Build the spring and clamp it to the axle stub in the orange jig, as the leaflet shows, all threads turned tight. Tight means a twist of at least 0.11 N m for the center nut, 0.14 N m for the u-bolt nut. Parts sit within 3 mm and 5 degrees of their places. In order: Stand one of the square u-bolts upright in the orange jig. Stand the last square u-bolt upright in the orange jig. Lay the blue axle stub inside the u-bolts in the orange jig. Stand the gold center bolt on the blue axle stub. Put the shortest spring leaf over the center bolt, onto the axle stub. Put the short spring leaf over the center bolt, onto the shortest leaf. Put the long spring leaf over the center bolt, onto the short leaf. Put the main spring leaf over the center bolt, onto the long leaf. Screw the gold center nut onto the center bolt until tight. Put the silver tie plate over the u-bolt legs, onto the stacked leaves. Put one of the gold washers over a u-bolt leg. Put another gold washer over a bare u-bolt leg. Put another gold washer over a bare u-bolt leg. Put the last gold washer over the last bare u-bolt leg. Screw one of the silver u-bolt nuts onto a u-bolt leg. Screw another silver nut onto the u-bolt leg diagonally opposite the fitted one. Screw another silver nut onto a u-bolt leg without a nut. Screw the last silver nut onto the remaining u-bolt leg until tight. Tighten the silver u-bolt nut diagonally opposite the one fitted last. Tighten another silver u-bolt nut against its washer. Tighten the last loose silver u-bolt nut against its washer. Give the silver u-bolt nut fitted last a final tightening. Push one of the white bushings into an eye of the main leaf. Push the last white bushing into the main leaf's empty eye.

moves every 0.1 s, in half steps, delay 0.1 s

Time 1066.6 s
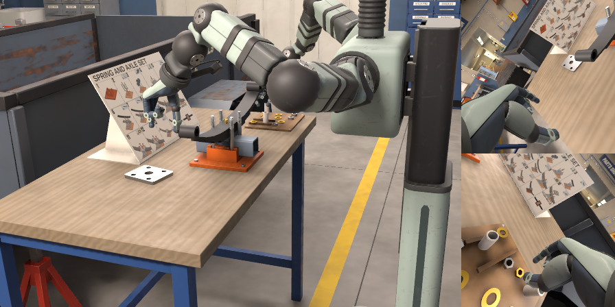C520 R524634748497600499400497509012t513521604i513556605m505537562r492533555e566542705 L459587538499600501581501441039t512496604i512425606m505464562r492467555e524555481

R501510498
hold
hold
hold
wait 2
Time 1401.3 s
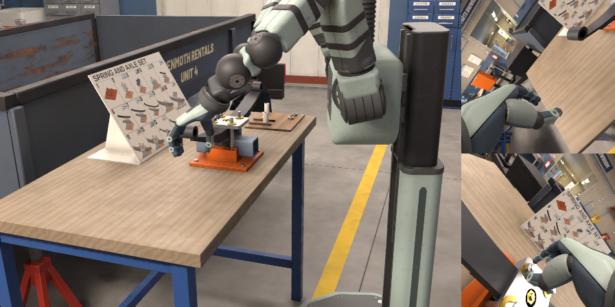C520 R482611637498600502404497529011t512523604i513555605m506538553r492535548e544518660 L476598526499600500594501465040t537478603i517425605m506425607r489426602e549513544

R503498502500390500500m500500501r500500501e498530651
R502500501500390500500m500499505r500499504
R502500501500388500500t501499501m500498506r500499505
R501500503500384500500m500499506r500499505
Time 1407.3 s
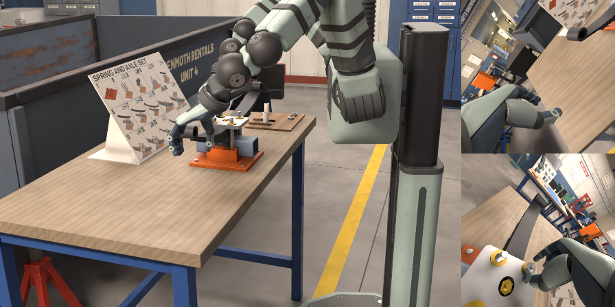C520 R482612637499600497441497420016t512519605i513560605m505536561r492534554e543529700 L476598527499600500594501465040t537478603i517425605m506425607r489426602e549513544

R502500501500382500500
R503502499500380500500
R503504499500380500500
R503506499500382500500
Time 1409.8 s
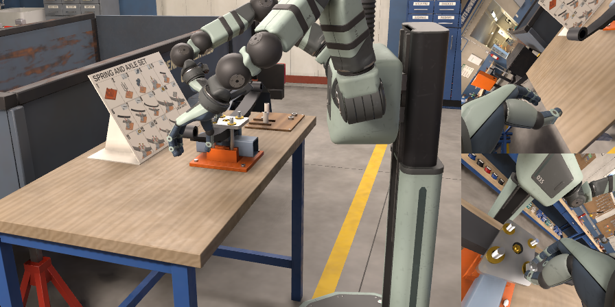C520 R482613637504600497566496425006t512525604i513551605m505536561r492534554e524540684 L476598526499600500594501465040t537478603i517425605m506425607r489426602e549513544

R503498502500608500500t503520493m500500497r500500498
R503498502500610500500r500500498
R503500499500610500500t505519493i502482493m500500497r500500498
R503500499502610501500e543478523
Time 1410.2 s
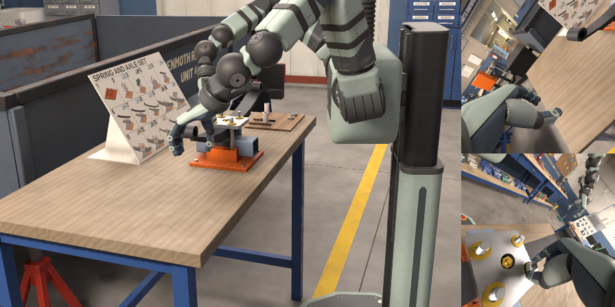C520 R482613637502600497504496400005t511526604i514552605m505536557r492534552e535535700 L476598527499600500594501465040t537478603i517425605m506425607r489426602e549513544

R503500499502610501500m500500497r500500498
R503500499500608500500
R503500499500608500500
R503500499502608501500m500501499r500501498e494454399
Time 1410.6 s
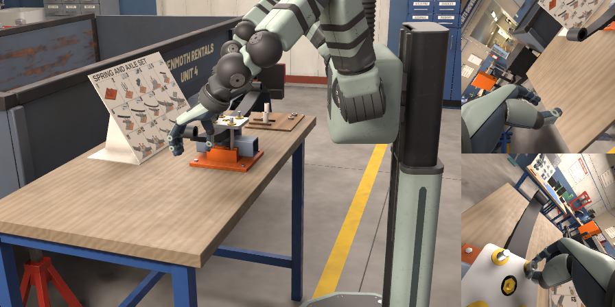C520 R483614638499600498424498436005t511526604i514552605m505536554r492534549e543529699 L476598527499600500594501465040t537478603i517425605m506425607r489426602e549513544

R502500497502606501500e483466379
R502500497502606501500
R501500498500610500500
R501500498500612500500t505519493r499501500
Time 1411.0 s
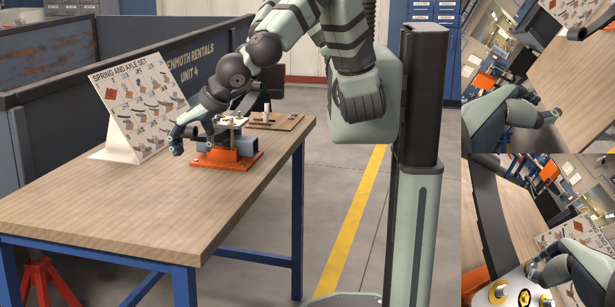C520 R482613638497600500400497498006t512526604i514552605m505537553r492535547e541521676 L476598526499600500594501465040t537478603i517425605m506425607r489426602e549513544

R501500498502606501500
R502500497502570501500
R504500498500530500500
hold
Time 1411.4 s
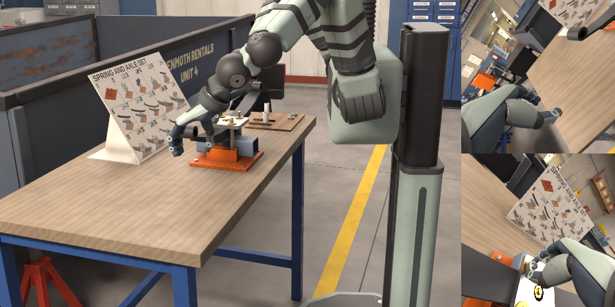C520 R482613638497600503428496570006t512526604i514552605m505537553r491536547e538523653 L476598526499600500594501465040t537478603i517425605m506425607r489426602e549513544

hold
hold
hold
R501498498t503511497i501490497
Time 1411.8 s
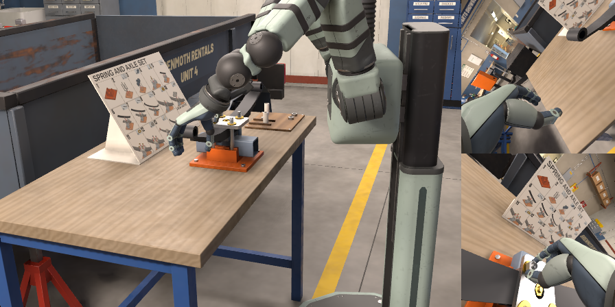C520 R482613638497600503431496572006t513526604i514552605m505537553r491536547e538524652 L476598527499600500594501465040t537478603i517425605m506425607r489426602e549513544

R500496500498496499500t500501500i500499500
R500494500498492499500t500499500i500501500
R503494499500482500500
R502492501500446500500t500499500
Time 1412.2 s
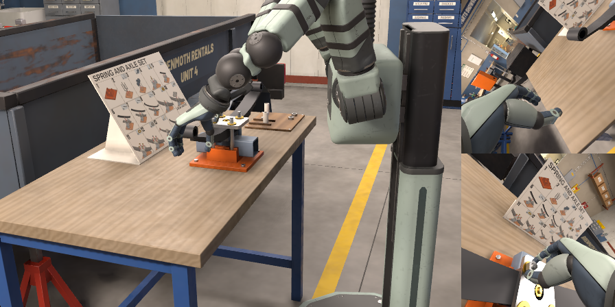C520 R482613638498600503429497571007t512525605i513554606m505537553r491536547e538523653 L476598526499600500594501465040t537478603i517425605m506425607r489426602e549513544

R503490502500406500500i500500499e517480603
R504494505500390500500t500496500i500504500e512492636
R504498505500392500500t500494500i500506500m500499504r500499504
R502500504500394500500t500496500m500500505r501498505
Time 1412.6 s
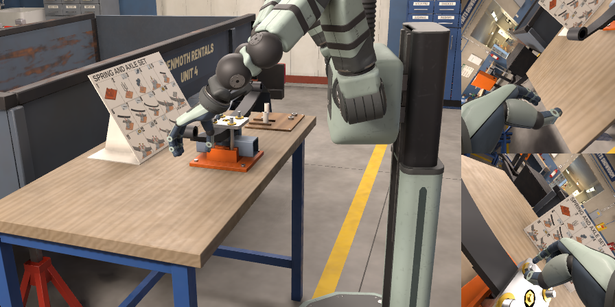C520 R482612637497600501402497520010t512524605i513555605m505537553r491536547e542520671 L476598526499600500594501465040t537478603i517425605m506425607r489426602e549513544

R502500501500392500500i499502500m500500505r501498506e514538623
R502500501500388500500m500500505r500499505
R502498501500384500500m500500505r500500503
R502498501500382500500i500499500m500500502
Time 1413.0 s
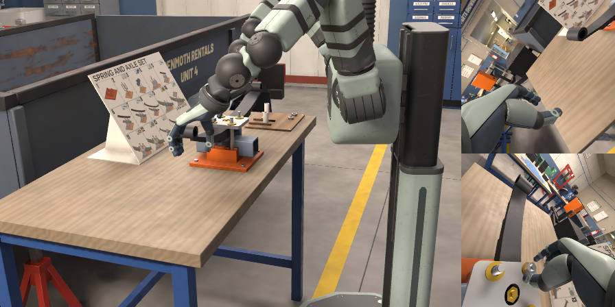C520 R482612637498600499417498445016t512520605i513560606m505537559r492533553e544527697 L476598526499600500594501465040t537478603i517425605m506425607r489426602e549513544

R501498503499380502500m500500502
R502500501499380502500r500500501
R502502501500382500500
R503504499500382500500
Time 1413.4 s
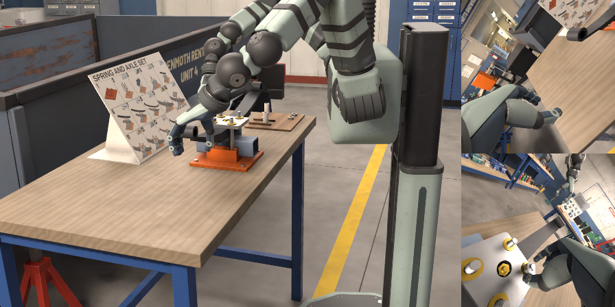C520 R482612637500600497478497403016t512519605i513559606m506537561r492534555e537535701 L476598527499600500594501465040t537478603i517425605m506425607r489426602e549513544

R503506499500382500500
R504504500500408500500
R504502500500450500500
R503500502500480500500
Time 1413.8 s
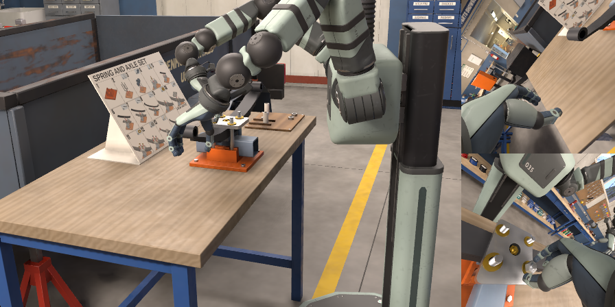C520 R482613637503600497558496419016t512519605i513559606m506536562r492534556e525539685 L476598526499600500594501465040t537478603i517425605m506425607r489426602e549513544

hold
hold
hold
R503500499500500500500t500501500i500499500
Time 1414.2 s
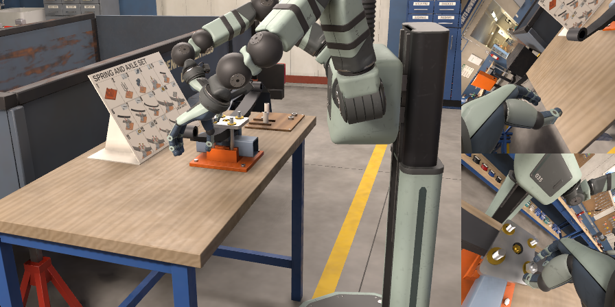C520 R482613637503600497570495428016t512519605i513559606m506536562r492534556e523540683 L476598526499600500594501465040t537478603i517425605m506425607r489426602e549513544

R504500500502492501500t500504500i500495500
R505502503503486499500t500506500i500494500
R503500502501488498500i500494500
R502500501500496500500t500505500i500494500
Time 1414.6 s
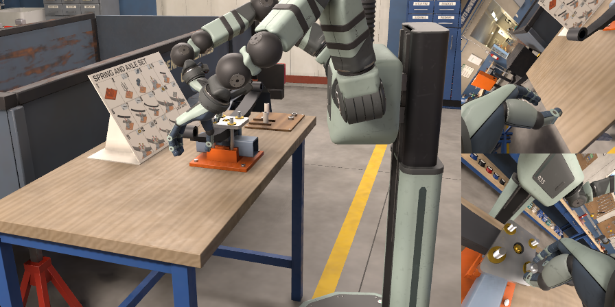C520 R482613637503600498572496431013t512521605i513557606m506536562r492534556e523540681 L476598526499600500594501465040t537478603i517425605m506425607r489426602e549513544

R502500501t500501500
R503500502500504500500t500507498i501492498r500500499
R503500502500510500500t501514496i502486495m500500497r500500497
R502500501500524500500t502520493i503482492
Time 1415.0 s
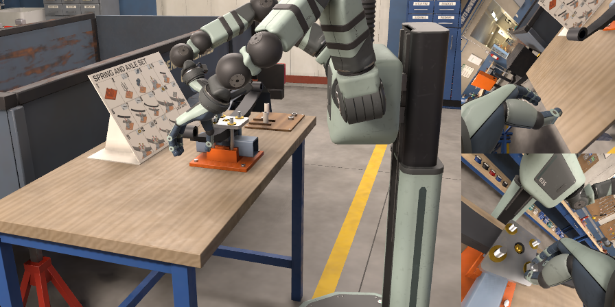C520 R482613637504600498574496433008t512524605i513553606m506536562r492534556e523540681 L476598526499600500594501465040t537478603i517425605m506425607r489426602e549513544

R502498501500556500500
R503498502499588502500t503521493i503482493m500500497r500500498
R504498500499602502500t503520493r500500498e550486582
R504498500500606500500m500500497r500500498
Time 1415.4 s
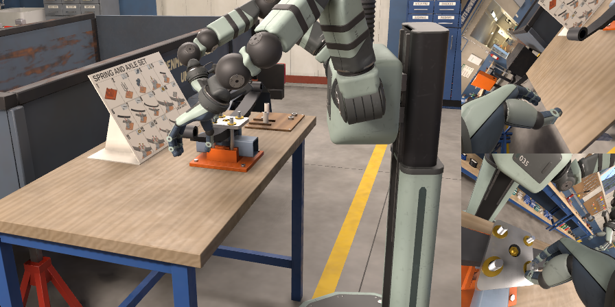C520 R482614637503600498543497410006t512526604i513551605m506537559r492534553e528538690 L476598526499600500594501465040t537478603i517425605m506425607r489426602e549513544

R503500499500606500500
R501500498499606502500m500500497r500500498
R501498498501606503500
R500498500502606501500
